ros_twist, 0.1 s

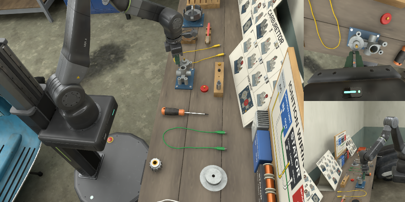R 447 316 917, 0 0 -100, 31 -95 0, 8. Base. Camera 635 -521 1732, -25 57 -78, 97 19 -18

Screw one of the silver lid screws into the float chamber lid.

twist: {linear: {x: 0.004, y: 0.016, z: 0.000}, angular: {x: -0.05, y: -0.01, z: -2.20}}
gripper: {position: 0.000}
cmd_vel: {linear: {x: 0.000, y: 0.000}, angular: {z: 0.00}}
